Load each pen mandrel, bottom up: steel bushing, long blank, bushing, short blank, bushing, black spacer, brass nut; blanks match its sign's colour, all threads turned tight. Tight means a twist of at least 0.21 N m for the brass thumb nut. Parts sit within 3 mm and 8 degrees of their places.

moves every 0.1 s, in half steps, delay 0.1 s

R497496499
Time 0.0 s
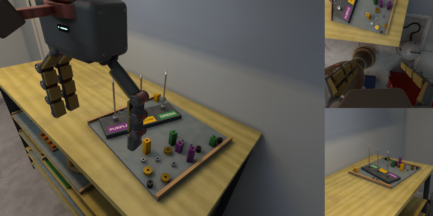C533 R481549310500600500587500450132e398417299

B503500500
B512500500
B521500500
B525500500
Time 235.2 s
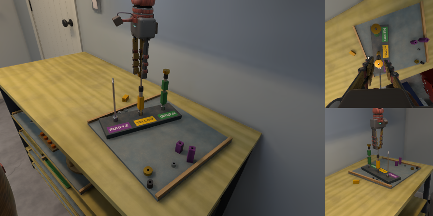C533 R487567415500600499538499408033e425440353

R496496497499620498500
R498496497500620500500
R499496498502620499500
R499498498499618498500
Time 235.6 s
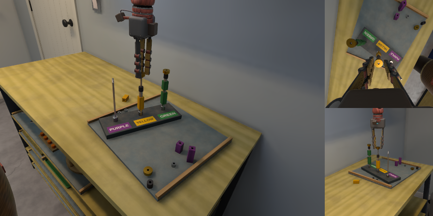C533 R487567415500600499457499410033e425440353

R497498499499618498500
R497496499500620500500
R497496499502620499500
R499496498501620497500
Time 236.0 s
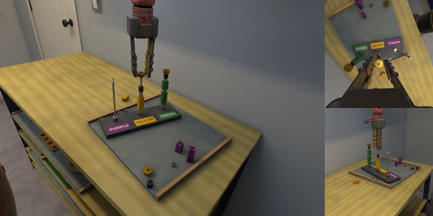C533 R487567415500600499404500471033e425440353

R498496497499620498500
R499496498500612500490
R499498498500576500500
R497498499500530500500
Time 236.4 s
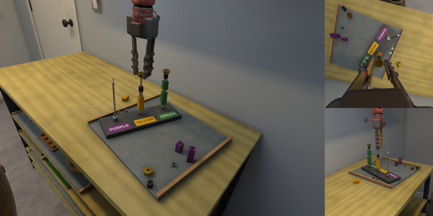C533 R487567415500600499412500548033e425440353

R497496499500466500500
R499496498500414500500
R499494498500386500500
R499494498500380500500
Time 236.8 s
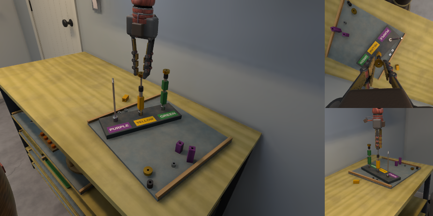C533 R487567415500600499402500519026e425440353

R499494498501380502496
R499494498501380502500
R499494498501380502500
R499494498500380500500
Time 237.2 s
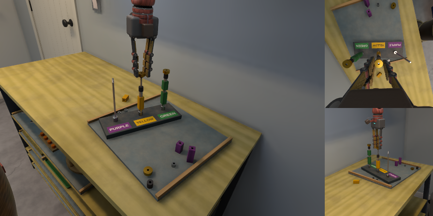C533 R487567415500600499420499440026e425440353

R499494498500380500500
R499494498501380502500
R499494498501380502500
R499494498501380502500
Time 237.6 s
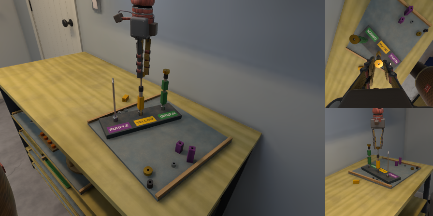C533 R487567415500600499491499400026e425440353

R497494499500380500500
R497494499500382500500
R496494497500382500500
R496494497501380502500
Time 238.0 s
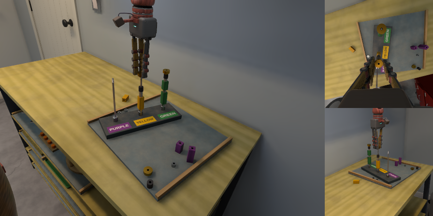C533 R487567415501600499568499427026e425440353

R496494497501380502500
R496494497500380500500
R496494497500380500500
R498494497498380501500
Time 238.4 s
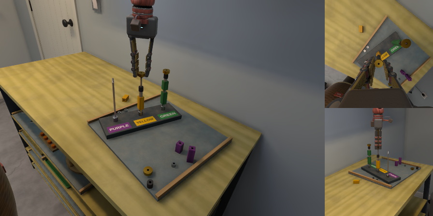C533 R487567415501600500600499502026e425440353

R498494497498380501500
R498494497500380500500
R498494497501380502500
R498494497498382501500
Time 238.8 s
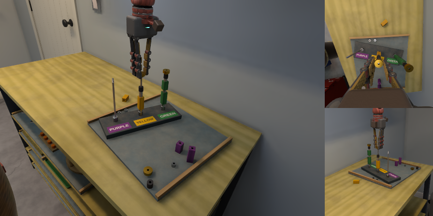C533 R487567415500600500566500575026e425440353

R498494497500382500500
R498494497500380500500
R498494497500380500500
R498494497500388500500
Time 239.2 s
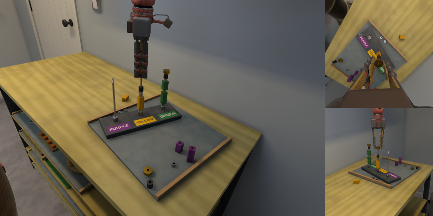C533 R487567415500600500488500599026e425440353

R498494497500426500500
hold
hold
R498494497500500500500
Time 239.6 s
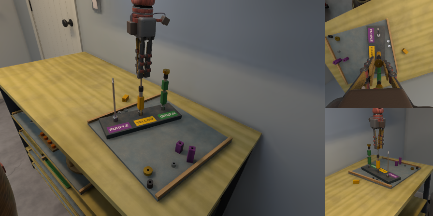C533 R487567415500600500448500585026e425440353

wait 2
R498494497500496500510
R498494497500500500507
R498494497500538500500
R498494497500582500500
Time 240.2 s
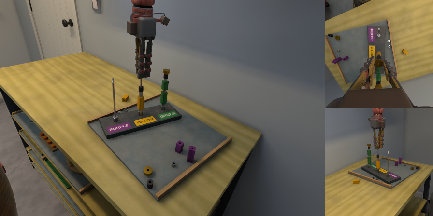C533 R487567415500600500446500584026e425440353

R498494497500608500500
R499496498500614500500
R500500500500612500500
R500500500497612499500
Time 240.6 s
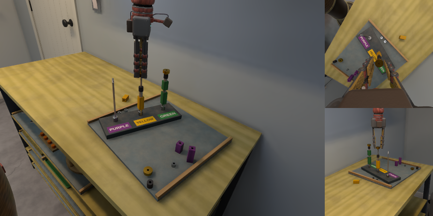C533 R487566415500600500508500600033e425440352

R499498498497612499500
R497496499500612500500
R496496497502610499500
R498496497500610500500
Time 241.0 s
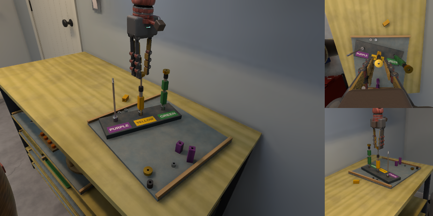C533 R487567415500600499576500565033e425440353

R499496498499612498500
R500496500499612498500
R497496499500612500500
R496496497500612500500
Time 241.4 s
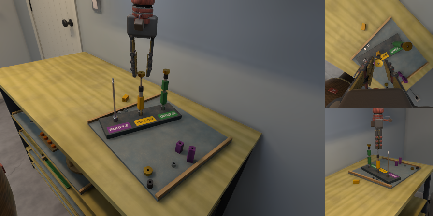C533 R487566415501600500600499492033e425440353

R498496497500612500500
R499498498499610498500
R499498498499610498500
R497496499500612500500
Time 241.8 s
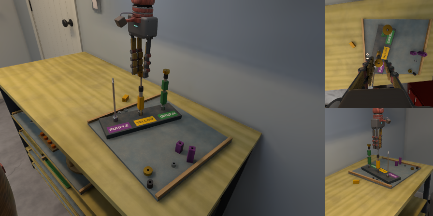C533 R487566415500600499565499424033e425440353

R497496499502612499500
R499496498502612499500
R498496497499612498500
R499496498500612500500
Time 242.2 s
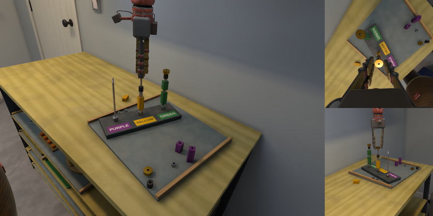C533 R487566415501600500493500400033e425440353

R497498499500610500500
R497498499500610500500
R497496499499612498500
R499496498499612498500
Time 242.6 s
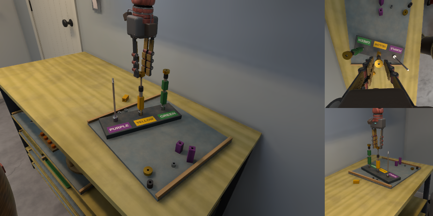C533 R487567415500600499425499434033e425440353

R498496497499612498500
R498496497502612499500
R497496499502612499500
R497496499500604500489
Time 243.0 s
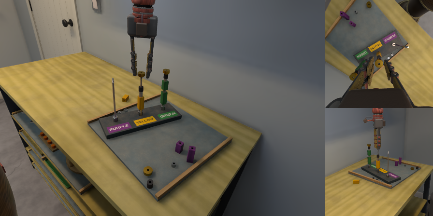C533 R487566415500600499400500506033e425440353

R497496499500572500500
R499498498500528500500
R499498498500464500500
R499496498500414500500
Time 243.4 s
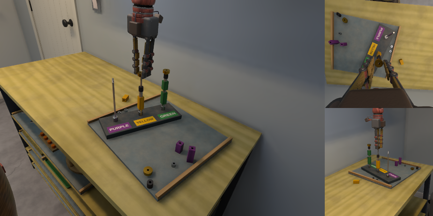C533 R487566415500600499416500554027e425440353

R499496498500386500500
R499496498500380500500
R499496498500380500495
R499496498500380500500
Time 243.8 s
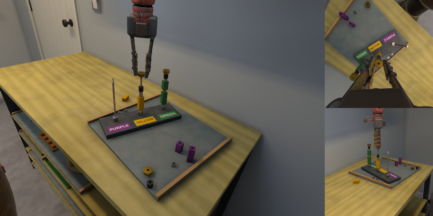C533 R487566415500600499401500488026e425440353

R499496498501380502500
R499496498501380502500
R499496498501380502500
R499496498500380500500
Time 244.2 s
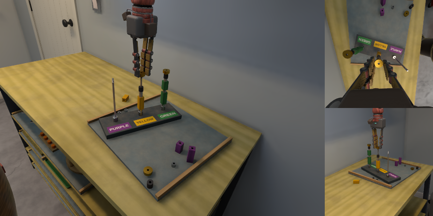C533 R487566415500600499443500418026e425440353

R499496498500382500500
R499496498500382500500
R499496498500380500500
R499496498500380500500
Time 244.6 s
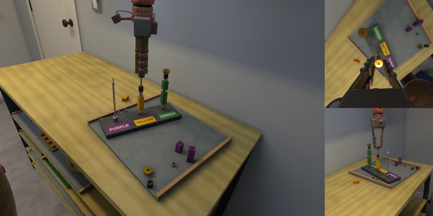C533 R487566415501600499522499402026e425440353

R497496499500380500500
R496496497499380503500
R496496497499380503500
R498496497500380500500
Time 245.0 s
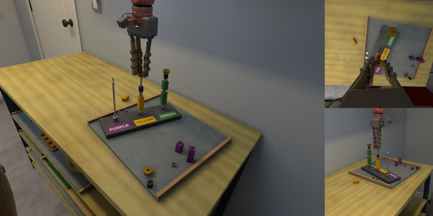C533 R487566415501600500587499451026e425440353

R498496497500380500500
R498496497500380500500
R498496497500380500500
R498496497500380500500
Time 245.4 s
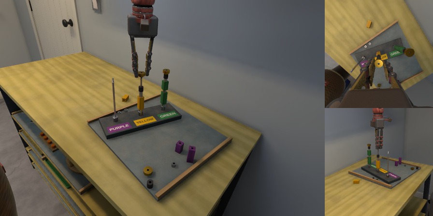C533 R487566415500600500595500532026e425440353

R498496497498382501500
R498496497498382501500
R498496497500380500500
R499496498500380500500
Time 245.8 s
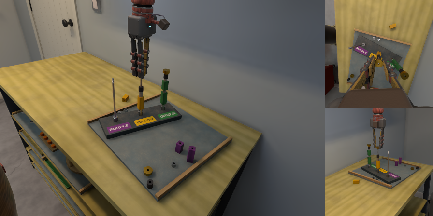C533 R487566415500600500540500592026e425440353

R498496497500380500500
R499496498498388501500
R499496498500426500500
R499496498500470500500
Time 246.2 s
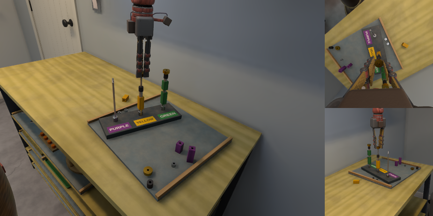C533 R487566415500600499460501592026e425440353

hold
hold
R499494498
R499490498
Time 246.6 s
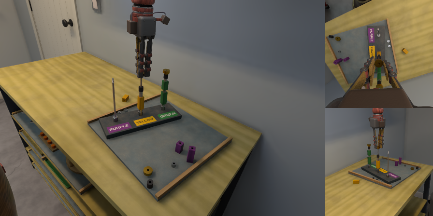C533 R487566415500600499448501585026e425440353

hold
R498492497
hold
hold
hold
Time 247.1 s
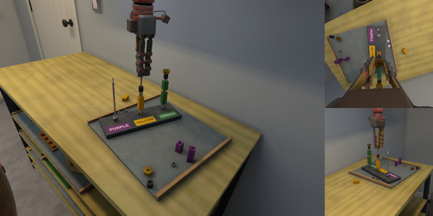C533 R487565415500600499448501585026e425439352

R499480498
R499466494
R504460475500508500500
R508474452500522500500
R515498432500544500500
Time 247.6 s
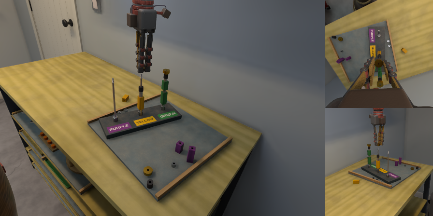C533 R487560413500600499450501586026e423437350

R517524424500562500500
R515548432498572501500
R510556453500576500500
R505562468497576499500
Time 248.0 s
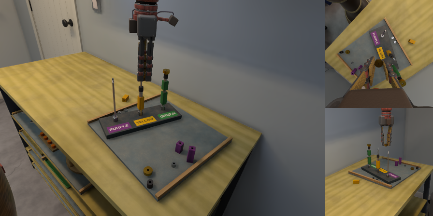C533 R491564400500600500486500599026e425436344

R503562473499576498500
R503562473499576498500
R502566471500576500500
R504570470499576498500
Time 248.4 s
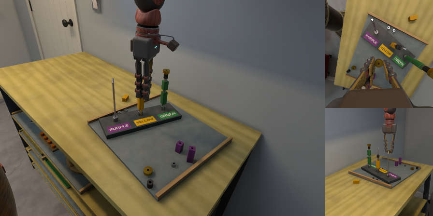C533 R493578394499600499539501592026e430441345

R505574468499574498500
R505580468499564498500
R503582469501552497500
R502580474502532499500
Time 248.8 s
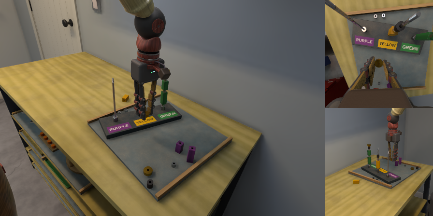C533 R494594388499600499579501562026e436448347

R501572481
R499558489
R498542497
R497524499499500498500
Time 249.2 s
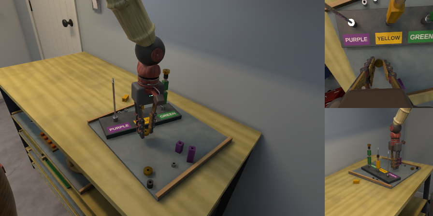C533 R495610384499600500587501550026e443457348

R496514497499500498511
R497506499
hold
hold
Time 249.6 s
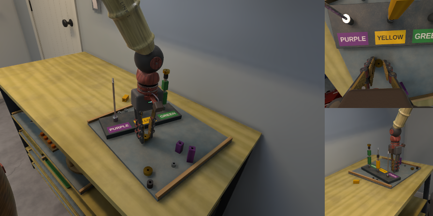C533 R495614384500600500587500550026e444460349

hold
hold
hold
hold
hold
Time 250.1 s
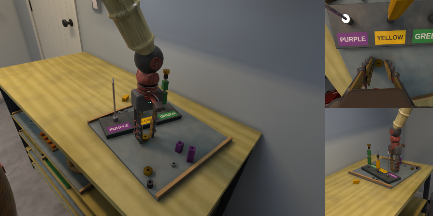C533 R495614384500600500587500550037e444460350

hold
hold
R496496500
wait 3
R497482499
R498462501
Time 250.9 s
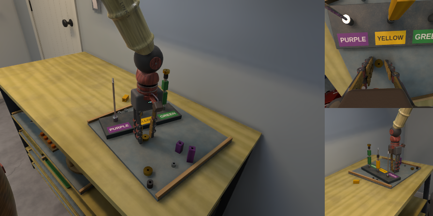C533 R495614384500600500587500550037e444460350

R498436508
R495422516500500500490
R494412535
R494410551
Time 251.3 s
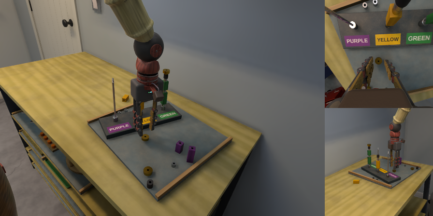C533 R495604386500600500587500550037e440453348

R493410561
R493414561
R493420557
R490432551
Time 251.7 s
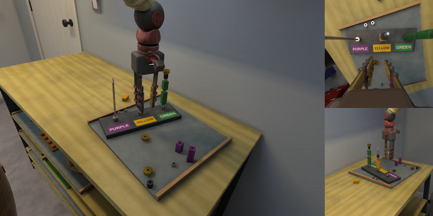C533 R494586397501600500587500550030e433446349

R484450550
R479466553
R475484550
R477492545
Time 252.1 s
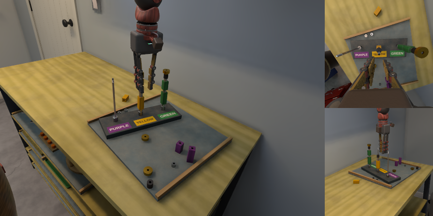C533 R491576408500600500587500550027e429443352

R480498530
R486498517
R492498507
hold
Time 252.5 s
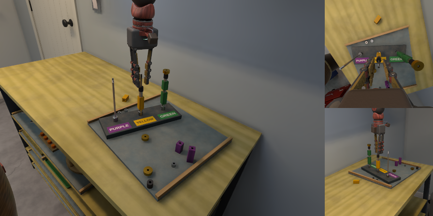C533 R487575415500600499587500550027e427444355

hold
hold
hold
R499506498
R500516496502498499500
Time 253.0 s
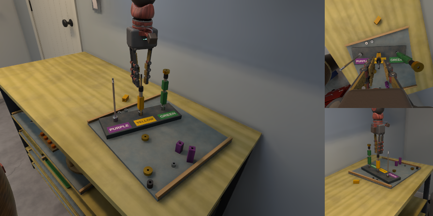C533 R487575415500600500587500550027e427444355

R500522496
R499522498500500500485
R497516499
R497510499
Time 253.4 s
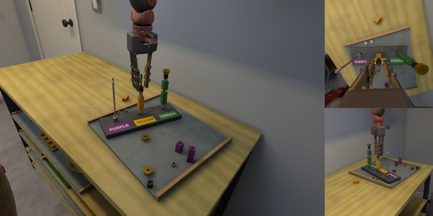C533 R487580415500600500586500551027e429446356

R499502498
hold
hold
hold
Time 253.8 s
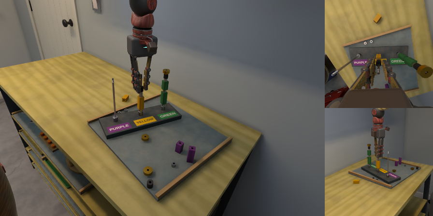C533 R487582415500600500586500550019e429447357

R497496499
hold
R497496499500500500496
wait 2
R497478499
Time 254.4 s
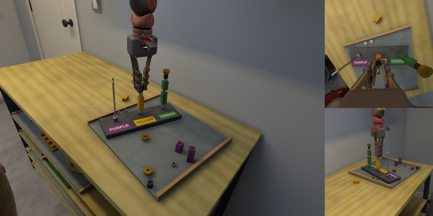C533 R487582415500600500586500550015e429447357

R497458499
R497432499
R497420499
R499418498
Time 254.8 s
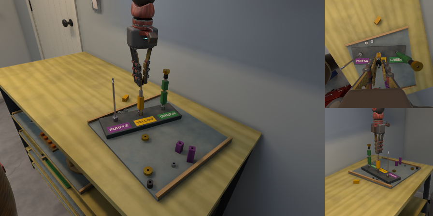C533 R487573415500600500586499550015e427443355

R501432497
R509452491500500500500
R520472478
R539498455
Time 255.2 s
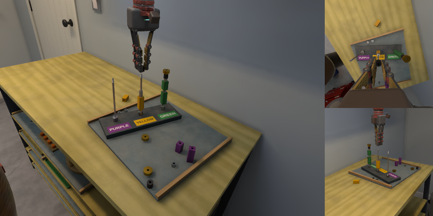C533 R489560414500600500586499550015e424438350

R557522441
R558554440
R547578449
R535592460
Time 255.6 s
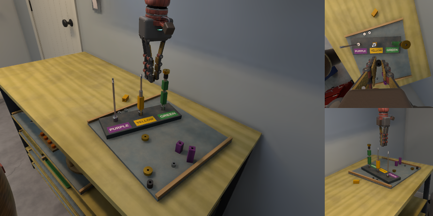C533 R499567404499600501586500550015e430440348

R527598467
R525600470
R525600470
R524592473
